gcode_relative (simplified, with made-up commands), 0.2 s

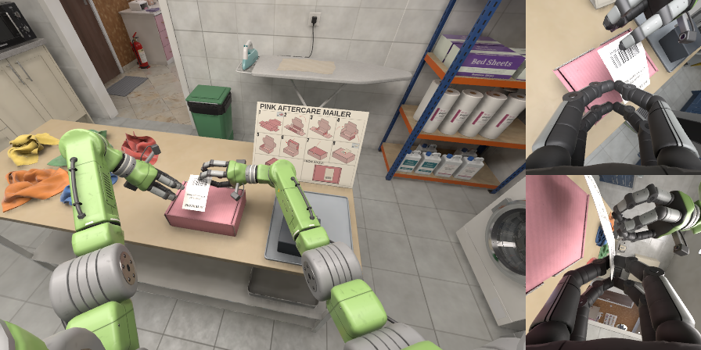R 617 199 991, 13 98 -15, -22 18 96, 0, tips 18 -4 146, 18 6 146, -18 5 145, -18 -5 145. L 555 276 982, 17 -55 -82, -72 -63 27, 0, tips 18 7 146, 18 -6 146, -18 -7 146, -18 6 146. Base. Head 0 46. Camera 114 3 1517, 69 0 -72, 1 -100 0

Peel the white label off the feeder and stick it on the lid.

T1 G91 G1 X5.8 Y9.9 Z-16.1 A0.0 B-0.2 C0.2 S0.1
T2 G91 G1 X0.0 Y0.0 Z0.0 A0.0 B0.0 C0.0 S0.2
